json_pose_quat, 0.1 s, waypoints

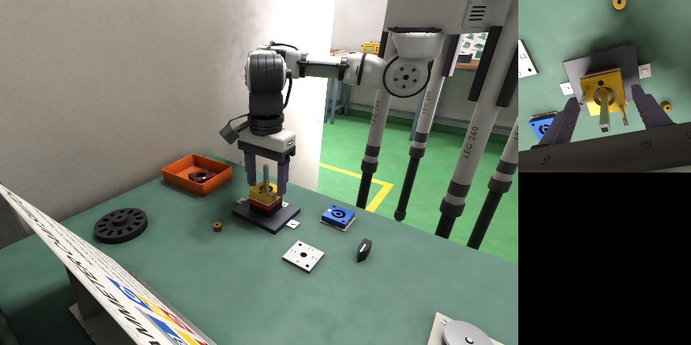R 681 45 78, -1 0 -100, 39 -92 0, 70. Base. Camera 945 510 390, -41 -78 -47, -88 48 -1
{"arm": {"position": [0.681, 0.045, 0.078], "rotation": [0.000, 0.980, 0.198, -0.003], "gripper": 0.070}, "base": [0.000, 0.000, 0.000]}

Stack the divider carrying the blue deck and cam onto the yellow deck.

{"arm": {"position": [0.681, 0.045, 0.116], "rotation": [0.000, 0.980, 0.200, -0.003]}, "base": [-0.001, 0.000, 0.000]}
